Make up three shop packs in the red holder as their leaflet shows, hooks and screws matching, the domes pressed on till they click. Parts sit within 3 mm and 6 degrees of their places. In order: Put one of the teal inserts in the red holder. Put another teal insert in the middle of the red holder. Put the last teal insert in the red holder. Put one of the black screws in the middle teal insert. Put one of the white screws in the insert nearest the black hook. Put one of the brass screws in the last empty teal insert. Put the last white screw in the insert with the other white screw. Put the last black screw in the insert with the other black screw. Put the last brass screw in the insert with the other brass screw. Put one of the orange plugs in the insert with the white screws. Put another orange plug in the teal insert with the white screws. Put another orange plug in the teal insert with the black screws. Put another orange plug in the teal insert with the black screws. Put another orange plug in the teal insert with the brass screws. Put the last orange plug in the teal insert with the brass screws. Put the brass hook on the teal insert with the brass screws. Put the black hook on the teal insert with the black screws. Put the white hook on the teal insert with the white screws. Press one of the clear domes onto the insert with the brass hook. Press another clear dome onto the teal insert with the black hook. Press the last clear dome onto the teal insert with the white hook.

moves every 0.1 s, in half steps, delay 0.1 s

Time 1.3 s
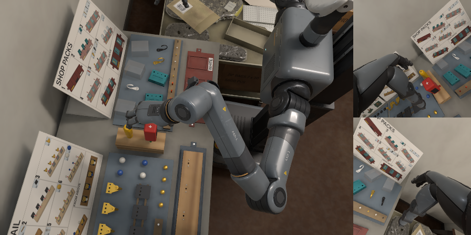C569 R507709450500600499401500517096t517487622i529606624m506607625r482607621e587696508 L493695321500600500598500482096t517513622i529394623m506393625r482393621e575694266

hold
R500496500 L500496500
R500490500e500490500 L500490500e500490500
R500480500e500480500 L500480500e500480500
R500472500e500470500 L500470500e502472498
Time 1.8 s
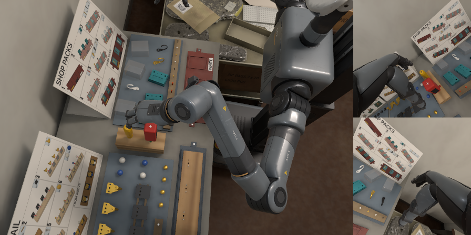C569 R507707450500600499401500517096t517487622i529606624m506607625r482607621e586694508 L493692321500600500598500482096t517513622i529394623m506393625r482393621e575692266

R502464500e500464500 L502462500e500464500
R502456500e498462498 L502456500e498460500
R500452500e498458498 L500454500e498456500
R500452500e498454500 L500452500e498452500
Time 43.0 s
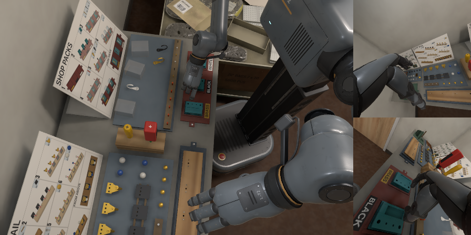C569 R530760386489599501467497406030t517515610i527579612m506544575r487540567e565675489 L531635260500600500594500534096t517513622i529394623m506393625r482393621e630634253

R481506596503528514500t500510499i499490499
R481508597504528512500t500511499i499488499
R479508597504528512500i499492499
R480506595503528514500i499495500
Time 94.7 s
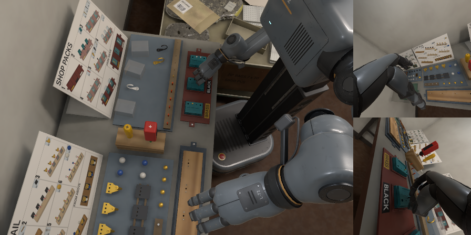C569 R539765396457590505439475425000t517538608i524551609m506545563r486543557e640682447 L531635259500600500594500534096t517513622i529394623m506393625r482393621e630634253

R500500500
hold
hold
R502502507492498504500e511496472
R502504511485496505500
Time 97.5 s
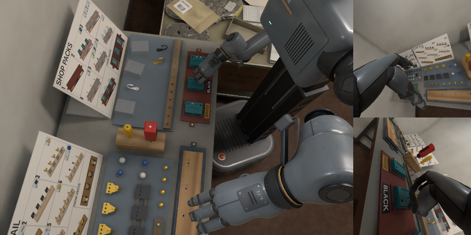C569 R539765397455589500441470425000t517538607i524551610m506545563r486543557e641682444 L531635259500600500594500534096t517513622i529394623m506393625r482393621e630634253

R501506509504500500500
hold
R500504500
R501504498
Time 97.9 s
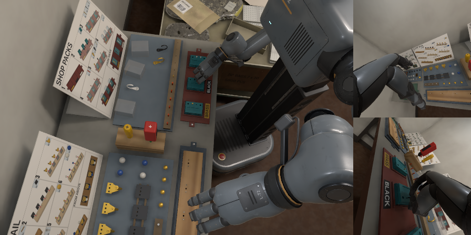C569 R539766398455589501441471425000t517538607i524551610m506545563r486543557e641682444 L531635260500600500594500534096t517513622i529394623m506393625r482393621e630634253

hold
R502502501
hold
hold
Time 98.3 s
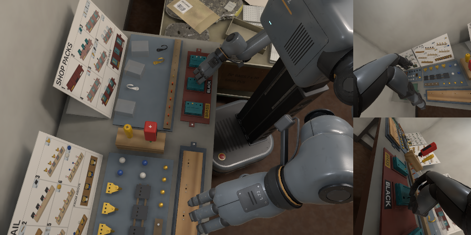C569 R540766398455589501441471425000t517538607i524551610m506545563r486543557e641682443 L531635260500600500594500534096t517513622i529394623m506393625r482393621e630634253

R499496497i499492494
R500492496
R500492496
R500496496
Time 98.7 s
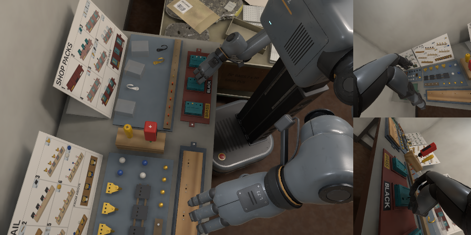C569 R540765397455589501441471425000t517538607i524551610m506545563r486543557e641681444 L531635260500600500594500534096t517513622i529394623m506393625r482393621e630634253

Rt502505499
R499498497
hold
hold
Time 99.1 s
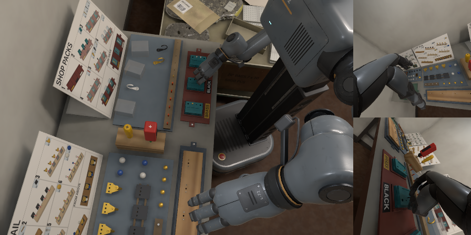C569 R539765396455589501441471425000t517538608i524551610m506545563r486543557e641682445 L531635259500600500594500534096t517513622i529394623m506393625r482393621e630634253

hold
hold
hold
R500502506
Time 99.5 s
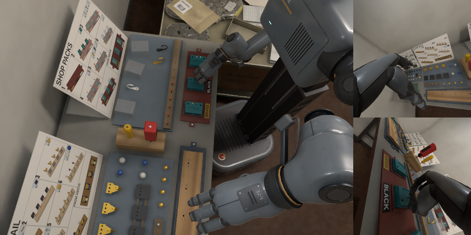C569 R539765396455589501441471425000t517538608i524550610m506545563r486543557e641682445 L531635260500600500594500534096t517513622i529394623m506393625r482393621e630634253

R503504510
R504506508
R501504503502502501500
R500504500
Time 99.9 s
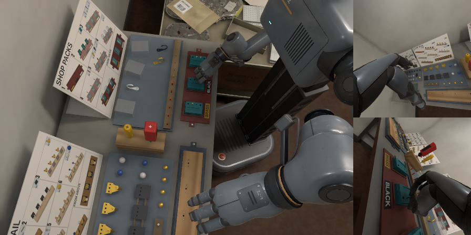C569 R540766398455589502440471425000t517538608i524550610m506545563r486543557e642681443 L531635260500600500594500534096t517513622i529394623m506393625r482393621e630634253

R500504500501500498500
hold
R500502500
hold
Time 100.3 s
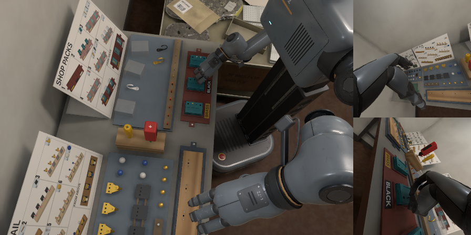C569 R540766398456590502440472425000t517538608i524550610m506545563r486543557e641681444 L531635260500600500594500534096t517513622i529394623m506393625r482393621e630634253

hold
hold
R498498499
R497494497
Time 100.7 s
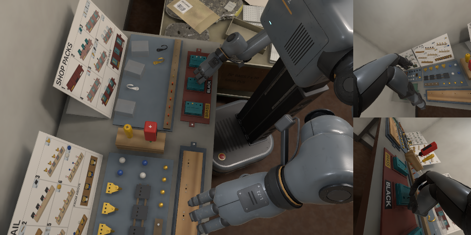C569 R540766398456590502440472425000t517538608i524550609m506545563r486543557e641682444 L531635259500600500594500534096t517513622i529394623m506393625r482393621e630634253

R498492495
R500494496
R500498496
hold
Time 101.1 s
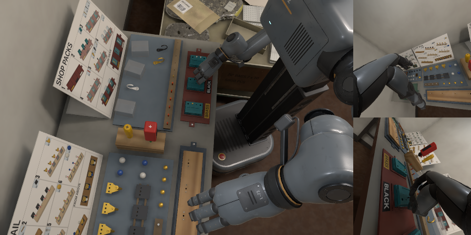C569 R539765397456590502440472425000t517538608i524550609m506545563r486543557e641682445 L531635260500600500594500534096t517513622i529394623m506393625r482393621e630634253

hold
hold
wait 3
R500500504499500497500
R498502510
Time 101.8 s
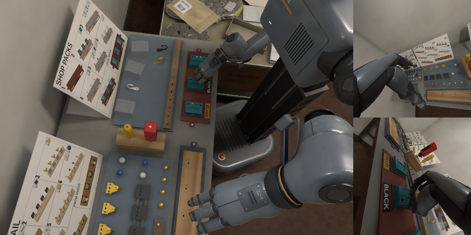C569 R539765396456590502440472425000t517538608i524550609m506545563r486543557e640682447 L531635259500600500594500534096t517513622i529394623m506393625r482393621e630634253

R499504508499500497500
R501506503
R500504500
R498502499
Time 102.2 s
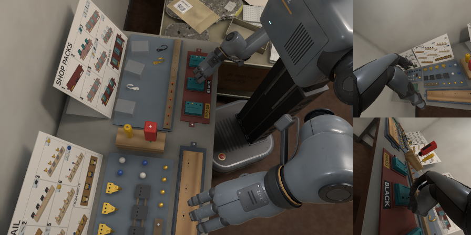C569 R540766398458591501440473425000t517538608i524550609m506545563r486543557e640682449 L531635260500600500594500534096t517513622i529394623m506393625r482393621e630634253

R500502500
R500502500
hold
hold
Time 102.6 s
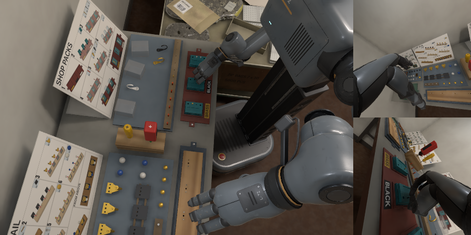C569 R539766398457590501440473425000t517538608i524550609m506545563r486543557e640682448 L531635259500600500594500534096t517513622i529394623m506393625r482393621e630634253

hold
hold
R501496498
R501492496
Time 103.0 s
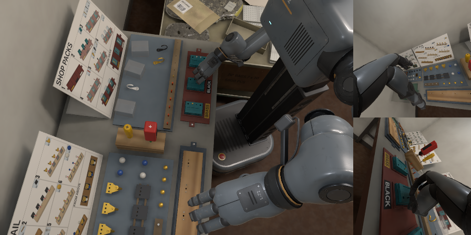C569 R539766398458591501440473425000t517538608i524550609m506545563r486543557e640682449 L531635259500600500594500534096t517513622i529394623m506393625r482393621e630634253

R500492494
R500496496
R499498497
hold
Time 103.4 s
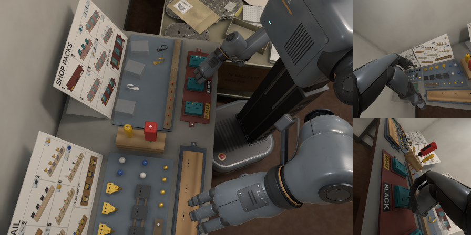C569 R540765397458591501440473425000t517538608i524550609m506545563r486543557e639682449 L531635260500600500594500534096t517513622i529394623m506393625r482393621e630634253

hold
hold
R500500500
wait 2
R502502505
R505504508502500501500
R504504508
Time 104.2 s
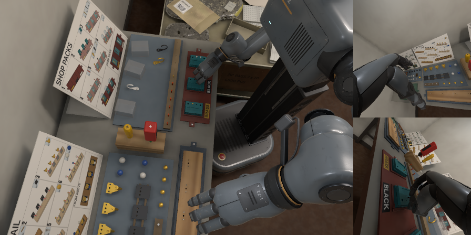C569 R540765397457590501440473425000t517538608i524550609m506545563r486543557e640682448 L531635260500600500594500534096t517513622i529394623m506393625r482393621e630634253

R501504503
R500504500
R500504500
hold
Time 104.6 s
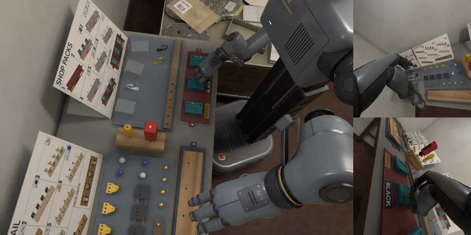C569 R540766398457590502440473425000t517538608i524550609m506545563r486543557e640682447 L531635260500600500594500534096t517513622i529394623m506393625r482393621e630634253

hold
hold
R499496497
R498492495
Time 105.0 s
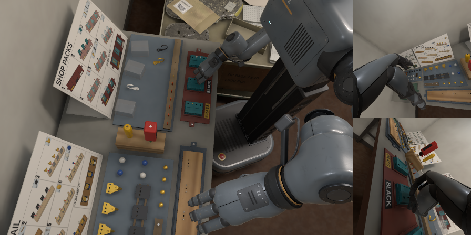C569 R540766398457590502440473425000t517538608i524550609m506545563r486543557e640682447 L531635260500600500594500534096t517513622i529394623m506393625r482393621e630634253

R498492495
R498496495
hold
hold
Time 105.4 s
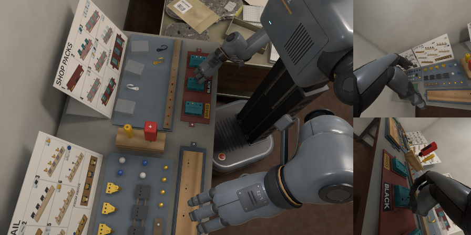C569 R540765396457590502440473425000t517538608i524550609m506545563r486543557e640682449 L531635260500600500594500534096t517513622i529394623m506393625r482393621e630634253

hold
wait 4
R499502504
R497504507
R497504507499500502500
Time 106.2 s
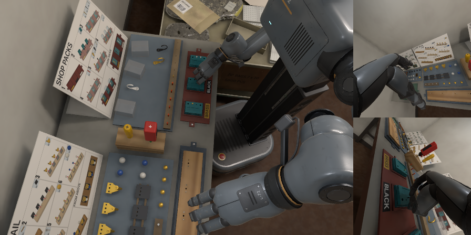C569 R539765397457590502440473425000t517538608i524550609m506545563r486543557e640682449 L531635259500600500594500534096t517513622i529394623m506393625r482393621e630634253

R499504504
R500504500
R500504500
hold
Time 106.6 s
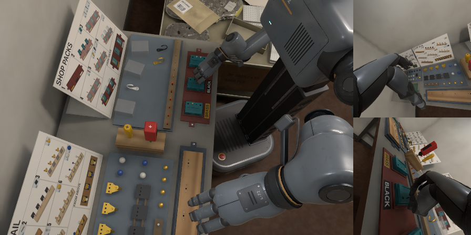C569 R539766398456590502440472425000t517538608i524550609m506545563r486543557e640682446 L531635259500600500594500534096t517513622i529394623m506393625r482393621e630634253

R500502500
hold
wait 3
R500502500
hold
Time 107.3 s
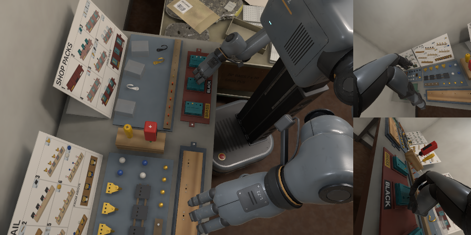C569 R539766398457590502440472425000t517538608i524550609m506545563r486543557e640682446 L531635259500600500594500534096t517513622i529394623m506393625r482393621e630634253

hold
hold
R500508500
R502514501t501504498i500495496
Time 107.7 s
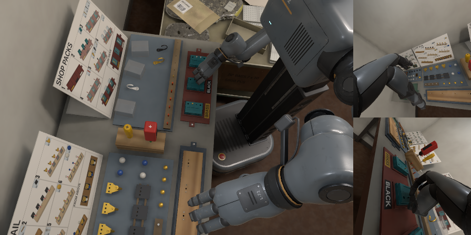C569 R539767397457590502440472425000t517538608i524550609m506545563r486543557e640683445 L531635260500600500594500534096t517513622i529394623m506393625r482393621e630634253

Rt500501499i500498499
R500502500t500499500i500501500
Rt500498500
Rt500497500i500502500
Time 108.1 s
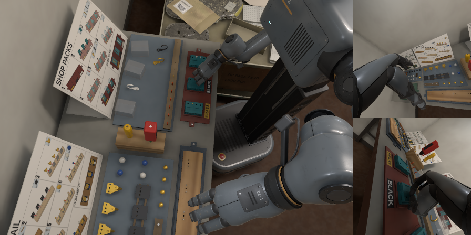C569 R539768397457590502440472425000t517537608i524551610m506545563r486543557e640683444 L531635259500600500594500534096t517513622i529394623m506393625r482393621e630634253

Rt500496500i500503500
Rt500493501i500508500m500500502r500499501
Rt500490502i501509500m500500506r500499505
Rt501491501r500499505
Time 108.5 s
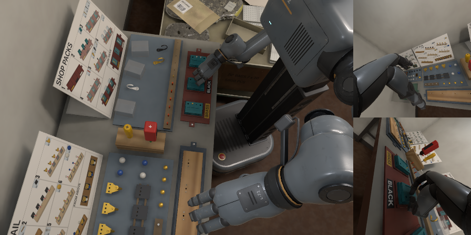C569 R539768397457590502440472425002t517532607i525558609m506544566r487542558e640683444 L531635259500600500594500534096t517513622i529394623m506393625r482393621e630634253

Rt501492501m500500506r500499505
Rt501494500m500500505r500499505
Rm500499505r500499504
Rt501497500r500499503
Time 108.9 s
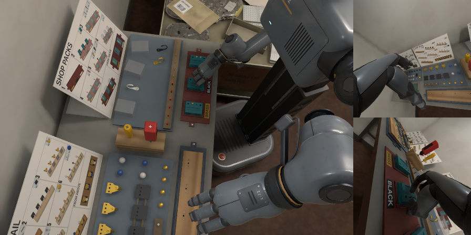C569 R539768397457590502440472425010t517526607i525561610m506544573r487540565e640683444 L531635260500600500594500534096t517513622i529394623m506393625r482393621e630634253

Rt501499500i500500499
Rt501500500r500500501
hold
Rt501501500
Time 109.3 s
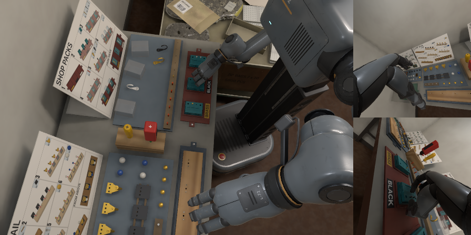C569 R539768398457590502440472425009t517526606i525561609m506543574r487540567e640683444 L531635260500600500594500534096t517513622i529394623m506393625r482393621e630634253

Rt501501501
Rt501502501
hold
Rt501501501
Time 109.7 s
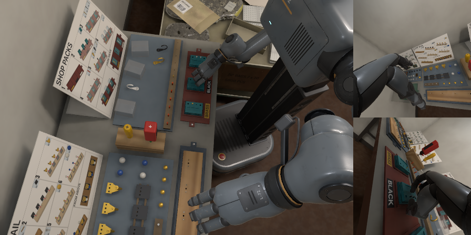C569 R540768398457590502440472425007t518528607i525561609m506543574r487540567e640683444 L531635260500600500594500534096t517513622i529394623m506393625r482393621e630634253

Rt500500502
Rt500500502
hold
hold
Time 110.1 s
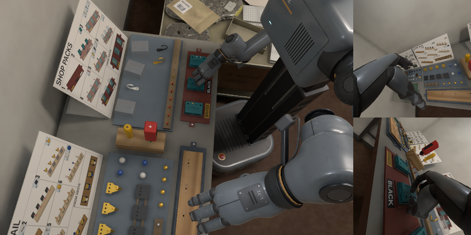C569 R540768398457590502440472425006t517529607i525561609m506543574r487540567e640683444 L531635260500600500594500534096t517513622i529394623m506393625r482393621e630634253

hold
hold
hold
hold
